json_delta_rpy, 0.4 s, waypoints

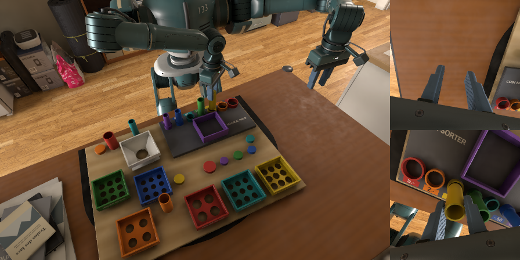R 306 49 124, 0 0 -100, 76 -65 0, 28. L 424 369 197, 1 1 -100, 10 -100 -1, 33. Base. Camera 913 -119 683, -63 9 -77, 21 98 -5

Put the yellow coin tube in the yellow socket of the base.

{"right": {"position": {"x": -1.0, "y": -1.8, "z": -5.6}, "grip": 0.00}, "left": {"position": {"x": 0.0, "y": 0.0, "z": -0.2}}, "base": {"forward": -0.1, "left": -0.1, "turn_left": 0.0}}
